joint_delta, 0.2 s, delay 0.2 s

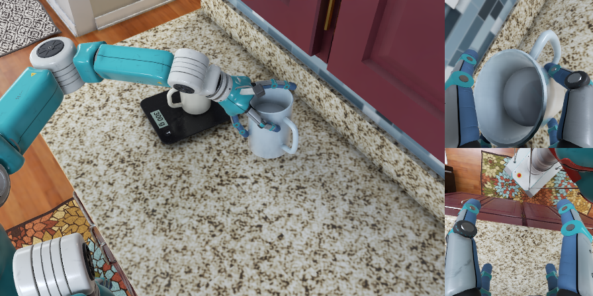R joints 103 14 -51 98 103 -109 19, 287 54 214, 0 0 -100, 0 100 0, 126, tips 0 -73 123, 72 0 123, 0 72 123, -72 0 123. L joints 27 86 -14 101 -117 58 -48, 551 544 154, 75 14 -65, 24 -97 7, 88, tips 0 53 123, 75 0 122, 0 -49 123, -76 0 121. Torso joints 425. Camera 471 -152 898, -2 62 -78, 100 2 -1

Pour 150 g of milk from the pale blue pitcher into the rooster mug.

R501500500502501500502500 L234619685532596385572485t500469494i500500500m500544485r501500501
